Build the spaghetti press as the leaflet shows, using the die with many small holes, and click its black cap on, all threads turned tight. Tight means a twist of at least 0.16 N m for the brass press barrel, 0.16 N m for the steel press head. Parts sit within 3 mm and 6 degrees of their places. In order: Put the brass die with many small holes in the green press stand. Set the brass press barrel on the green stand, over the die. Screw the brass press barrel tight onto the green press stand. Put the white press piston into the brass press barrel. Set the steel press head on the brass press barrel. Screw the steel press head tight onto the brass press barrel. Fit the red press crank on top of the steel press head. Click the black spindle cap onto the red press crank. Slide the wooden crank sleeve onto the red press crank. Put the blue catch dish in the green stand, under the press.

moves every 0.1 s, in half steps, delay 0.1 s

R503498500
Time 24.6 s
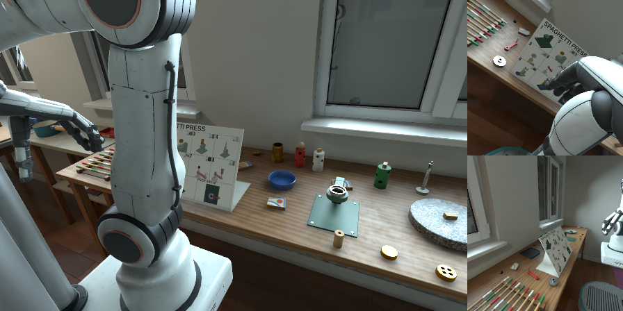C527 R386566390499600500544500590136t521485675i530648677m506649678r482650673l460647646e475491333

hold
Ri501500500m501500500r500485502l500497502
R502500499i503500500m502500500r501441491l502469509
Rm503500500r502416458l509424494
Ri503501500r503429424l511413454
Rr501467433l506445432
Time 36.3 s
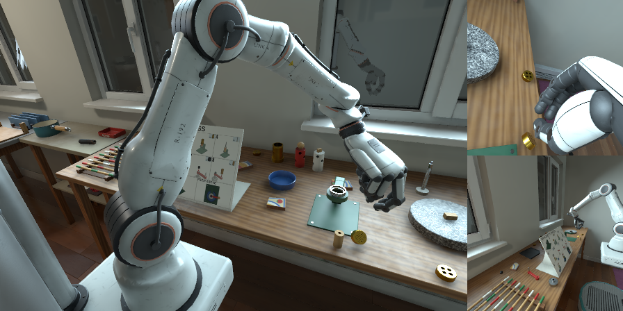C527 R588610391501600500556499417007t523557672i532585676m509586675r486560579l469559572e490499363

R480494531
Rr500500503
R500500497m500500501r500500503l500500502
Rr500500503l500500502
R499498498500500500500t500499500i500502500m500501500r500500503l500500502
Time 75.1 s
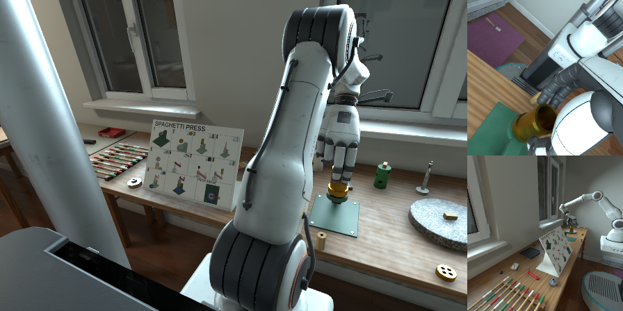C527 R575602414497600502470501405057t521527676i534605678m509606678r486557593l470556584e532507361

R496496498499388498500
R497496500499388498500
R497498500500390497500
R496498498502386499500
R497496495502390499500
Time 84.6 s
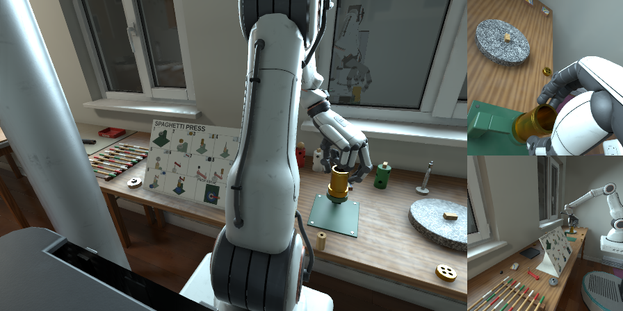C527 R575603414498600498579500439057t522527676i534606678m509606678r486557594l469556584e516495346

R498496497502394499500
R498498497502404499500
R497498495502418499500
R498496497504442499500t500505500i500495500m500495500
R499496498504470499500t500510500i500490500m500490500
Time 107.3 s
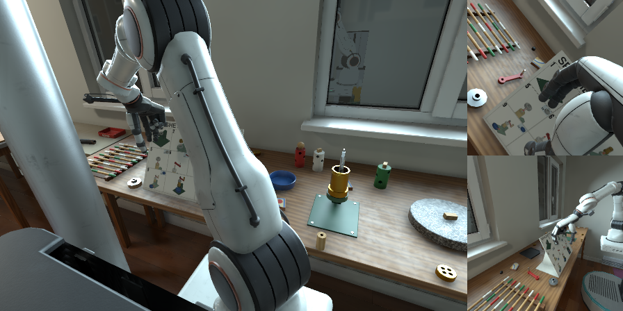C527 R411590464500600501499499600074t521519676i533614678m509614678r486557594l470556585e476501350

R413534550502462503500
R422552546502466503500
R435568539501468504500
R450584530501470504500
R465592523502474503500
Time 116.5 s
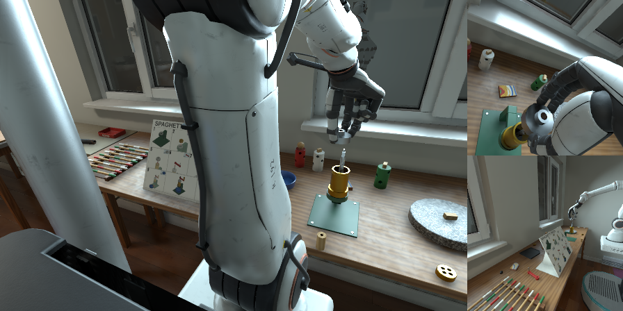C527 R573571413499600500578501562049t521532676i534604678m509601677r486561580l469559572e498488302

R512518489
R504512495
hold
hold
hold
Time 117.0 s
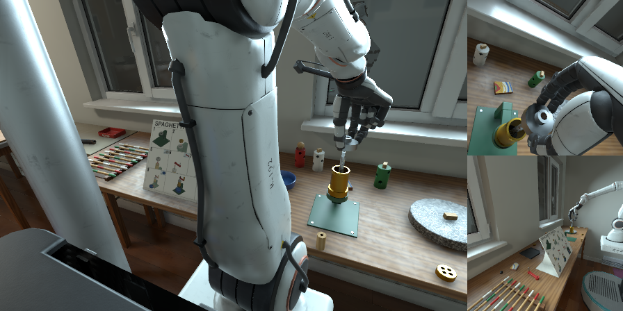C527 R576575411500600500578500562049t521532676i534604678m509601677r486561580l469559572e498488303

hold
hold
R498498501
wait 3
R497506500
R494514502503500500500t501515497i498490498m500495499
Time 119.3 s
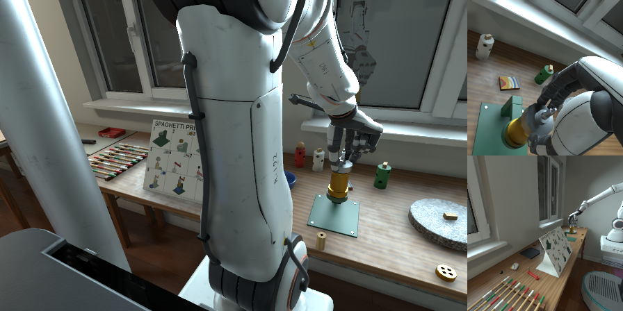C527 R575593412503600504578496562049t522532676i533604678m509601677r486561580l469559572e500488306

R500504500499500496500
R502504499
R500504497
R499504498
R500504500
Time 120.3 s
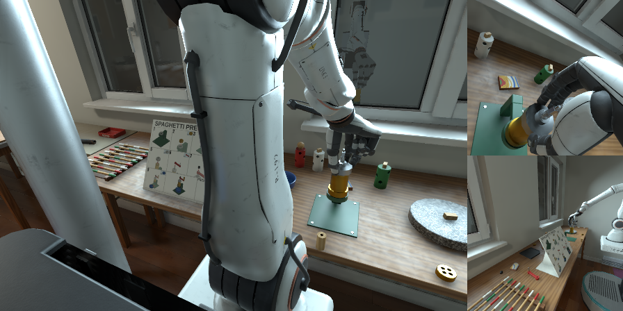C527 R575595412505600504578494562049t522532676i533604678m509601677r486561580l469559572e500488307

hold
hold
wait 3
R499500498500518500500
R497498500500538500500
R497498500500550500500
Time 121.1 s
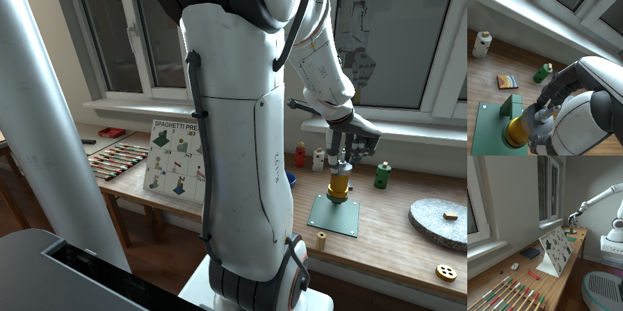C527 R575595412505600504582494558049t521532676i534604678m509601677r486561580l469559572e501488307

R498498501499564498500
R498498501499580498500
R500498503499588498500
R501498502497590500500t501517497
R501498502497596500500
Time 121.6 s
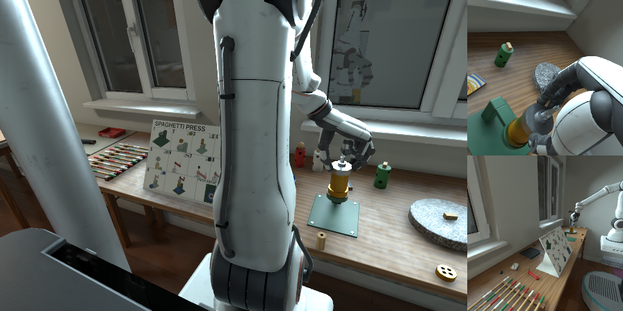C527 R574595413506600501600494496049t521532676i534604678m509601677r486561580l469559572e507488321

R502498503497600500500
R502498503497602500500
R501498502498602501500t502517497i499491498m501495499
R503498500498600501500
R504498499498602501500t503515497m501496499
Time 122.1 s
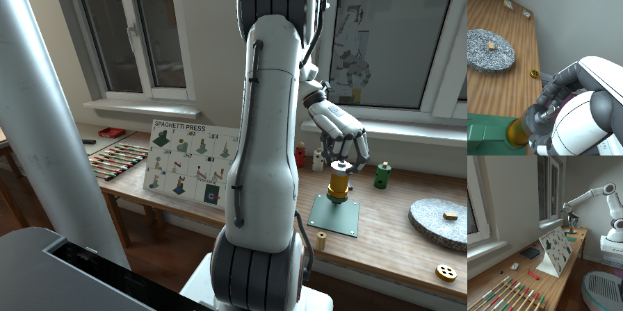C527 R574595413504600496555495417049t520532676i534603678m509601677r486561580l469559572e517497350

R504498499498602501500i498492498m500496499
R506500501500602503500t503514497
R506500498501602502500
R506498498501602502500
R505498497501592502500t503517497i499490499m500495499
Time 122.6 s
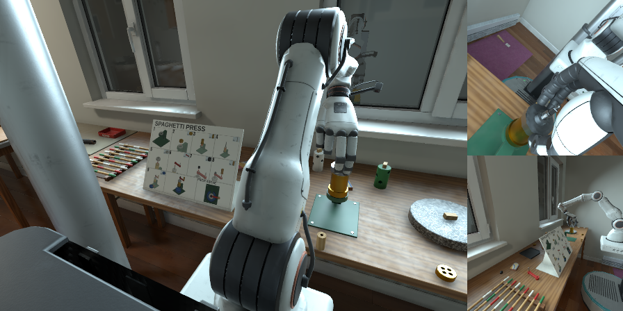C527 R574595414499600495462495408050t520532676i533603678m509601678r486561580l469559572e533509363

R505498497501576502500m500494499
R502500496501554502500t501508498i499495499m500497499
R502500496502530503500t500499500i500500499m500500499
R502498496503514500500t500499500i500501500m500501500
R500498497t500498500i500502500m500502500
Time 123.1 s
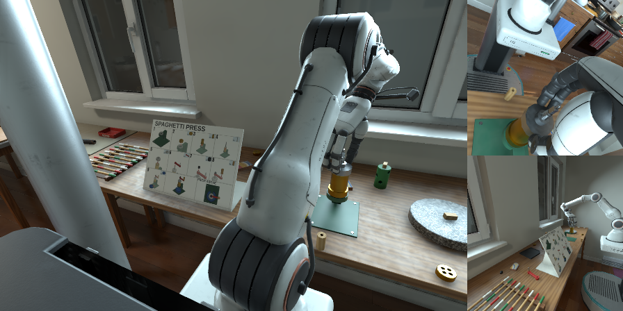C527 R575596414495600496416494446051t520531676i533604678m509601678r486561580l469559572e541511360

Rt501498500i500502500m500502500
Rt501497500i500503500m500503500
Rt501494500i500506500m500507500r500500504l500500503
Ri500504500r500499506l500499505
Ri500501500m500504500r500497510l502495506
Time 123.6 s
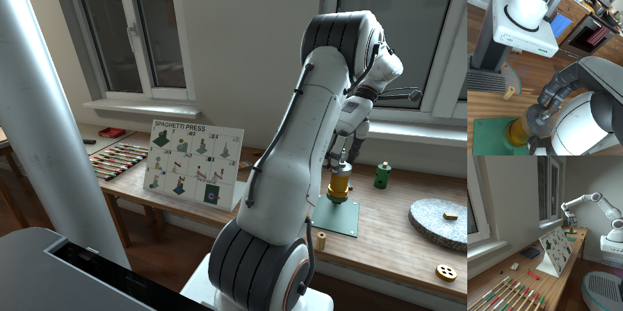C527 R575596414495600497415494448060t521527676i533608678m509606678r486561580l469559573e541511359

Rl501497507
R499498498500482500500i500499500r500500504l500500504
R498498497501456502500r500500503l500501504
R494500499500432500500r500500503
R494500499499410498500
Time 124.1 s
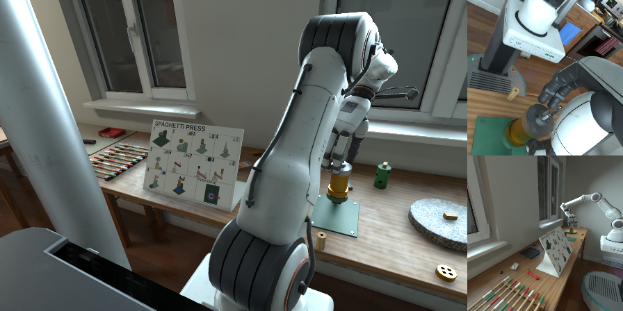C527 R575595414495600497424494436066t521523676i533610678m509610678r486559590l469557582e540511361

R493498497499400498500r500499502l501499501
R495498496497398500500l501499501
R495498496497398500500
R495498496499396498500
R497496495500398497500
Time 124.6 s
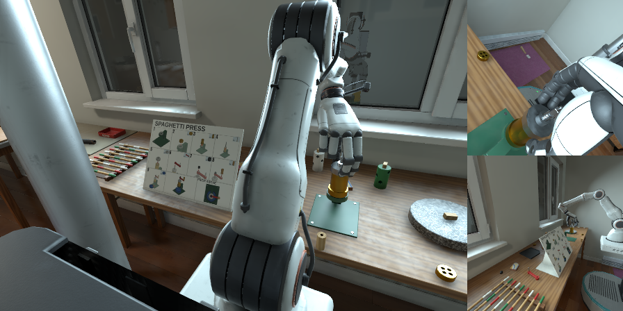C527 R574596414499600495505495400066t521523676i533610678m509610678r486557594l470555584e526505360

R498496494499398498500
R498498494499398498500
R498498494502398499500
R498496494502400499500
R500496493502404499500
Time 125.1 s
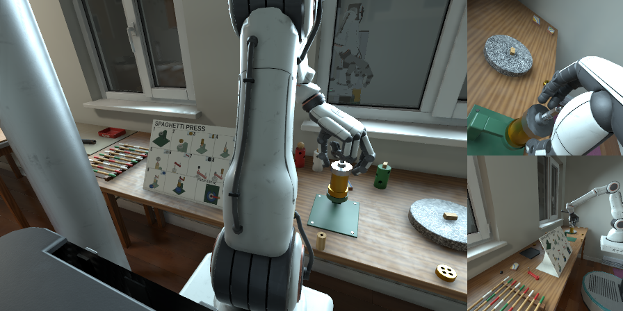C527 R575596413505600497586494449066t521523676i533610678m509610678r486557594l470555584e512492338

R500498493503408500500
R500500493503412500500
R499498496503416500500
R500498497503430500500
R502498496504444499500
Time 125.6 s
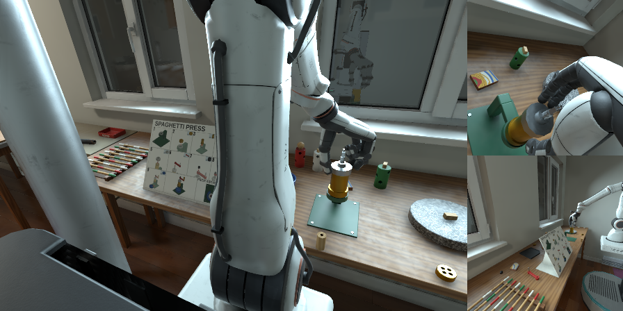C527 R575596412505600501594495533066t521523676i533610678m509610678r486557594l470555584e504488312

R502498496504458499500t500505500i500495500m500495500
R503496498504476499500t500510500m500490500
R503496500502490499500t500504500i500495500m500495500
Rt500503500i501500500m500495500
Rt500498500m499500500
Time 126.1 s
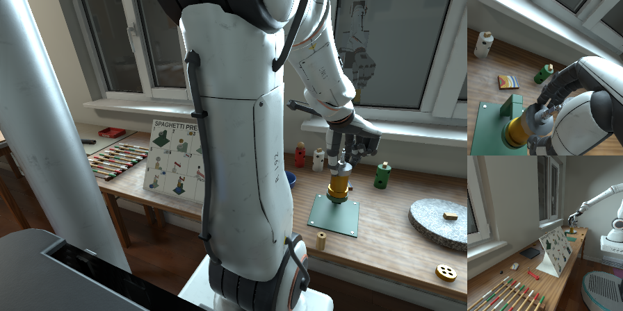C527 R575595412505600504578494562053t521530676i533605678m509603678r486557594l470555584e500488307

Rt501506499i500497499m500496499r500500499l500500499
Rt501513498i499493499m500494498r500500496l500500496
R499500498501510502500t502519497i498490499m500491498l501501496
R496500498501530502500i499491499m500491498r500500496l501501496
R497500500500544500500t502517497i499490499m500490498r500500496l501501496
R498502501497560500500i499489498m500489497r500500496
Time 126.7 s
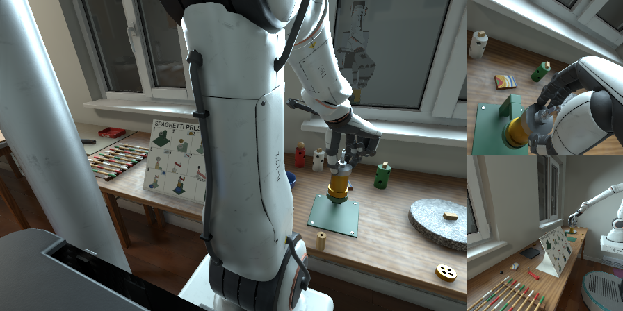C527 R575595412505600504584494554048t521533676i534604678m509601678r486557590l470556580e501488307

R498502501497576500500t501515497i499490498m500490497r500501496l500501497
R498502501499584498500t501514497i499491498m500492497r500501496l500501497
R500500503497590500500t501513498i499493499m500493498r500501496l500501497
R500500503497594500500t501512498m500494499r499501496l500501497
R501502504497598500500i499494499
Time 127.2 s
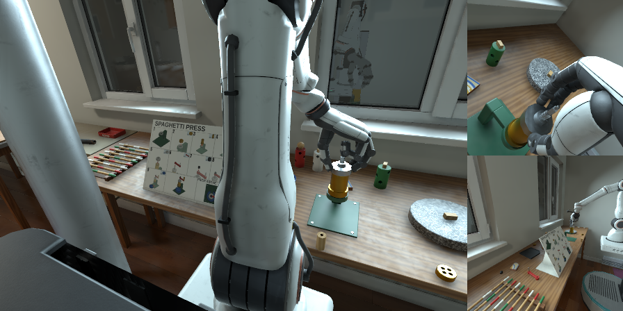C527 R574595412506600500599494485048t521532676i534602678m509600677r486558583l470557575e508488324

R501502504497600500500t501512498i499495499m500496499r499502498l500501498
R502502503497600502500t502510498i499496499r500502498l500501499
R502502503498602501500
R504502502498602501500t502509499r500502499
R504502502500602503500t502510498
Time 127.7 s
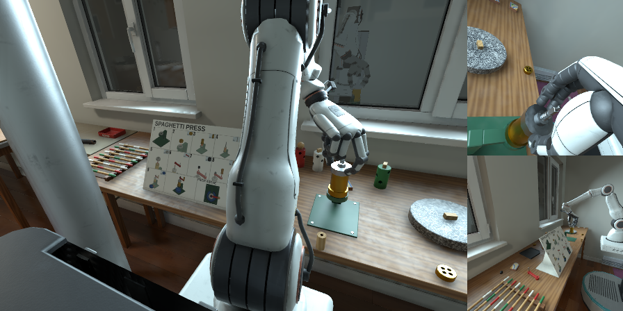C527 R574595413504600495545494411049t520531676i534602678m509600678r486560580l469559572e519498353

R506502501500602503500t502512498i499495499
R507502500500602503500m500494498
R506502498501602502500t503513498i499494499
R506502498501596502500
R505500497501582502500
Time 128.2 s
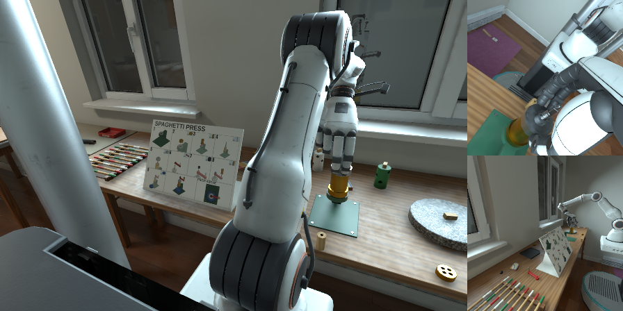C527 R574596414498600495451495413048t520532676i534603678m509600678r486561580l469559572e535510363

R505500497501564502500t501508499i500496500m500496499
R504500495501538502500t500502500i500499500m500499500
R502500496501520502500t500499500i500501500m500501500
Rt500498500m500501500
Rt501498500i500502500m500502500
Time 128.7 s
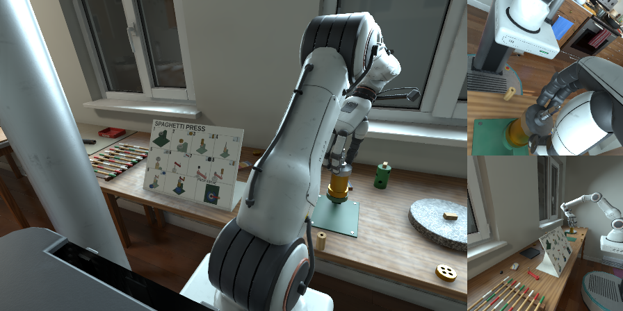C527 R575596414495600496415494448050t520531676i534604678m509601678r486561580l469559572e541511360

R500500497t501498500i500503500m500502500
Rt501493500i500507500m500508500r500499502l500499502
Ri500505500m500509500r500500505l501496504
Ri500502500m500506500r500498505l500499506
Rm500501500r500495506l501499504
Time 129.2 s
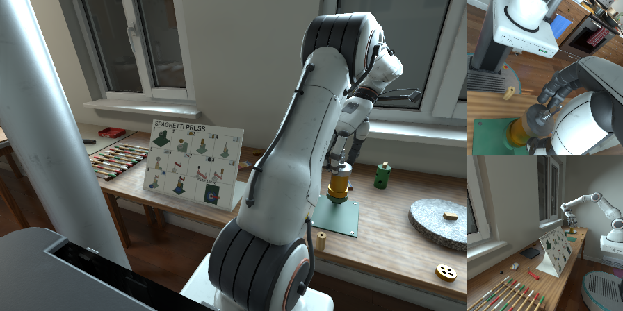C527 R575596414495600497415494448064t521524676i534610678m509609678r486561582l469558574e542511360

R499498498502482499500r500496506l501500502
R496498498502454499500r500498505l501498506
R494498499500428500500r500500503l501499506
R494500499500408500500r500500503
R494500499499398498500r500500503
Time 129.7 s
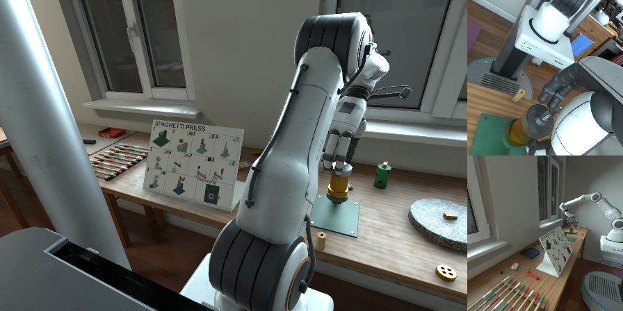C527 R575596414496600497435495424066t521522676i534610678m509610678r486556590l469555583e538511362

R495498496499398498500
R497496495497398500500r500501502
R497496495499398498500
R497498495499398498500
R497496495499398498500
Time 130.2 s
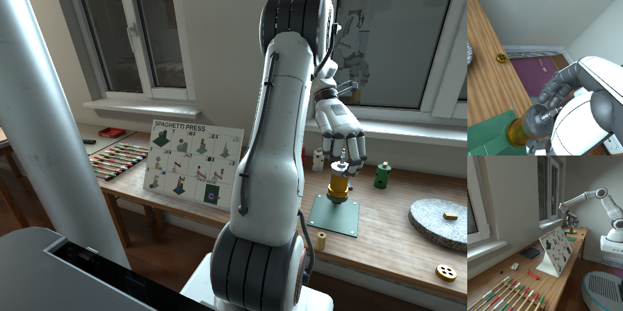C527 R574596414500600495527495404066t521522676i534610678m509610678r486557594l470556584e522502357

R499496496500396497500
R498496494502398499500
R498498494502402499500
R499498496502404499500
R501498494503408500500
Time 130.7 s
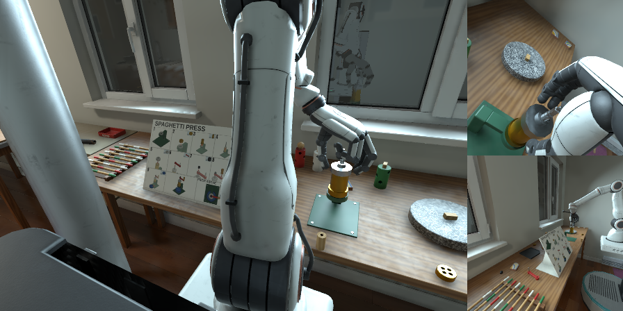C527 R575596413505600497594494467066t521522676i534610678m509610678r486557594l470556584e510490332

R500498493503412500500
R501498494503418500500
R499498496504430499500
R500496497504444499500t500501500i500499500m500499500
R503496498504460499500t500506500i500495500m500494500
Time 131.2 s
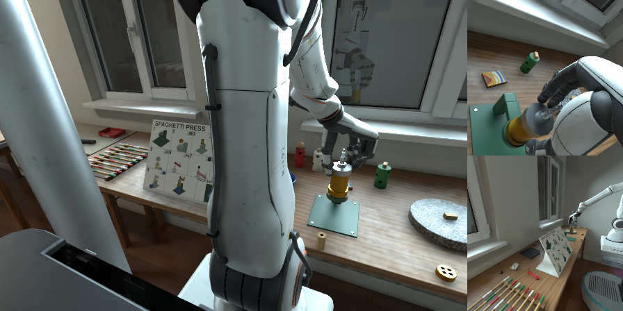C527 R575596412505600502589495545066t521522676i534610678m509610678r486557594l470556584e503488310

R504496499503478498500t500510500m500495500
R502498499502492499500t500505500i500495500m500495500
Rt500503500i500495500m500495500
Rt500499500i500499500m500499500
Rt501507499i499496499m500498499r500500498l500500499
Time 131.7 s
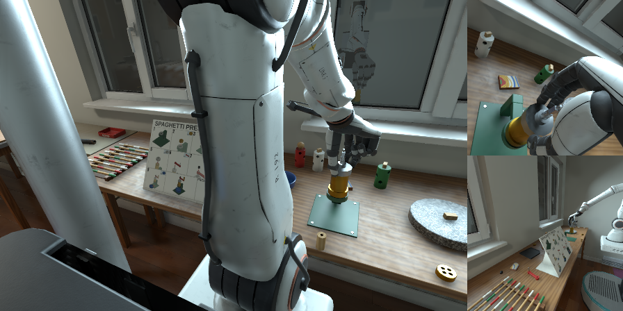C527 R575596412505600504578493562053t521530677i534605678m509604678r486557594l470556584e500488307

Rt501514498i499493499m500495498r500500496l501500496
R499500498500512500500t502519496i499490498m500492497r500500496
R499500498500530500500r500500496l501501496
R498500501498544501500t502518496i498488498m500491498r500500496l501501496
R498500501498562501500r500500496
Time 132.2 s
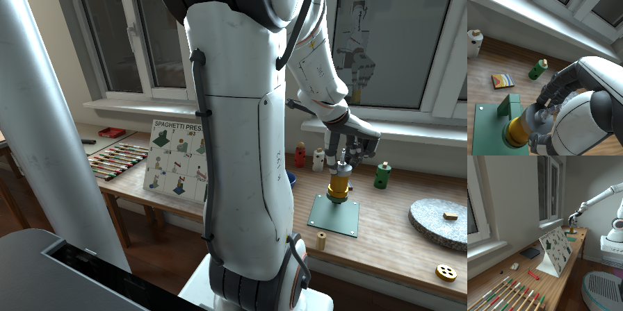C527 R575596412505600503587494549048t521533676i535604678m509602677r486557589l470556580e501488308

R498500501499576498500i498488498r500501496l500501497
R498500501499584498500r499501496l500501497
R500500503497590500500t502516497r499501496l500501497
R501500504497594500500t501515497i499490498m500494498r499501496l500501497
R501500504497598500500t501514498i499492499m500495499
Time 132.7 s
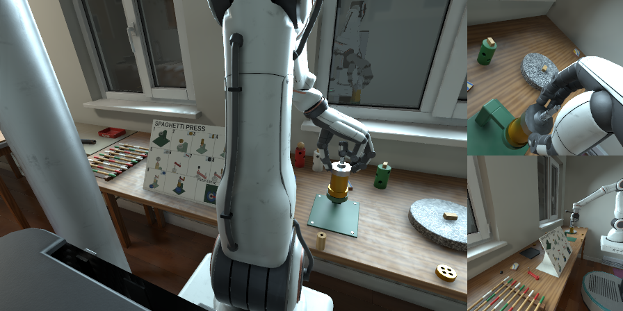C527 R574596413506600500597494475048t521532676i534602678m509600677r486558583l470558575e508489325

R502500503497600500500t502514498i499493499m500496499r500502498l500501498
R502502503497602502500t503512498
R502502503497602502500t504511498i499495499m500497499r500502499
R504502502498602501500t504509498i499496499m500498499r499502499
R504502502498602501500t503508498
